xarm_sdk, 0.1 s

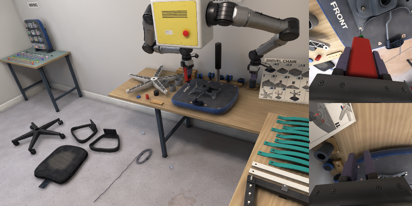R 396 -330 817, -1 0 -100, -100 -2 1, 18. L 198 98 891, 0 0 -100, -50 -87 0, 42. Base. Camera -1225 -672 1640, 67 53 -52, 55 -82 -14
right.set_servo_cartesian([395.9, -329.9, 817.2, 179.6, -0.1, -89.0])
right.set_gripper_position(160)
left.set_servo_cartesian([198.0, 98.1, 891.0, 179.9, 0.0, -30.0])
left.set_gripper_position(378)
base.move(0.0, 0.0, 0.0)

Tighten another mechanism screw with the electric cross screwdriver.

right.set_servo_cartesian([396.3, -330.0, 817.4, 179.6, -0.1, -89.0])
left.set_servo_cartesian([198.4, 97.6, 888.3, 179.8, 0.0, -30.0])
left.set_gripper_position(291)
base.move(-0.1, 0.2, 0.0)
